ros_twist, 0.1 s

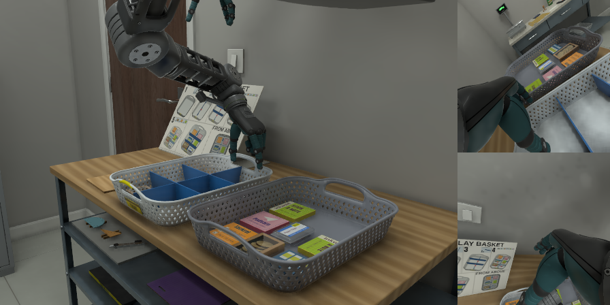R 543 -148 463, 9 2 -100, -54 -84 -7, 96, tips 15 -12 123, 21 106 124, 4 106 125, -13 107 122. L 308 -78 101, 0 1 -100, 100 0 0, 56, tips 15 2 124, 14 -95 125, 6 -44 74, -10 -40 66. Base. Camera -386 589 367, 73 -64 -25, -66 -75 0

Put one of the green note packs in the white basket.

right_twist: {linear: {x: 0.000, y: 0.000, z: 0.000}, angular: {x: 0.00, y: 0.00, z: 0.00}}
right_gripper: {position: 0.096}
right_thumb: {thumb_x: 0.000, thumb_y: 0.000, thumb_z: 0.000}
right_index: {index_x: 0.000, index_y: 0.000, index_z: 0.000}
right_middle: {middle_x: 0.000, middle_y: 0.000, middle_z: 0.000}
right_ring: {ring_x: 0.000, ring_y: 0.000, ring_z: 0.000}
left_twist: {linear: {x: -0.090, y: 0.027, z: -0.003}, angular: {x: 0.00, y: 0.00, z: 0.43}}
left_gripper: {position: 0.056}
left_thumb: {thumb_x: 0.000, thumb_y: 0.000, thumb_z: 0.000}
left_index: {index_x: 0.000, index_y: 0.000, index_z: 0.000}
left_middle: {middle_x: 0.000, middle_y: 0.000, middle_z: 0.000}
left_ring: {ring_x: 0.000, ring_y: 0.000, ring_z: 0.000}
cmd_vel: {linear: {x: -0.003, y: 0.000}, angular: {z: 0.00}}
